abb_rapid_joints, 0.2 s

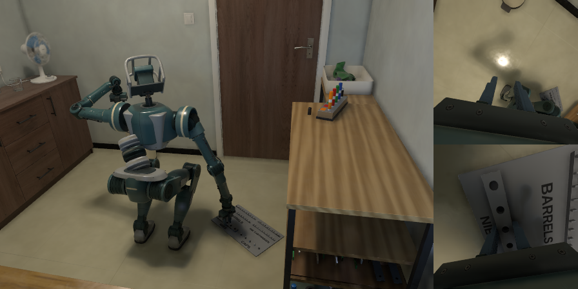R joints -6 29 -39 37 -122 22 -67, 134 -397 28, 0 2 -100, 83 -56 -1, 30. L joints 69 88 -36 126 -74 114 60, 302 381 737, 8 3 -100, 34 -94 0, 36. Torso joints 21. Base. Camera -1475 -879 1486, 85 28 -45, 29 -96 -5
T_ROB_R: MoveAbsJ [-6.3,29.1,-38.7,37.2,-122.3,22.3,-67.2], vmax, fine, tool0;
T_ROB_R: g_MoveTo 30.0;
T_ROB_L: MoveAbsJ [68.6,88.5,-35.5,125.7,-74.3,114.1,59.8], vmax, fine, tool0;
T_ROB_L: g_MoveTo 36.2;
Set_torso [20.5];
Set_base [0.0,0.0,0.0];

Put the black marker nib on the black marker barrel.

T_ROB_R: MoveAbsJ [-7.0,29.7,-38.9,39.0,-127.2,22.3,-62.3], vmax, fine, tool0;
T_ROB_R: g_MoveTo 0.3;
T_ROB_L: MoveAbsJ [68.5,88.6,-35.6,125.7,-74.3,113.9,59.7], vmax, fine, tool0;
Set_base [0.0,-0.1,0.0];
